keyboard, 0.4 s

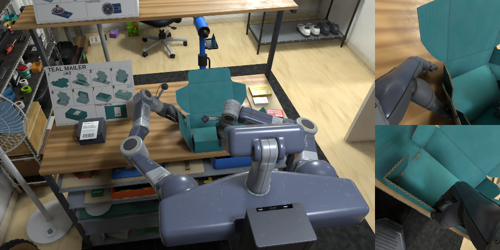R 133 1006 892, 3 95 -31, -12 31 94, 0, tips 15 36 124, 19 48 125, 4 49 124, -12 48 121, -28 49 109. L -47 995 1031, 73 56 -40, -9 -50 -86, 96, tips 14 13 123, 21 -102 125, 4 -107 125, -12 -107 121, -28 -105 102. Base. Camera 1926, -2 71 71, 100 2 0

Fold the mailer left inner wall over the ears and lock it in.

R> ring 0 1 0 L> d29 r5 w2 k3 e1 l2 thumb 1 1 -1
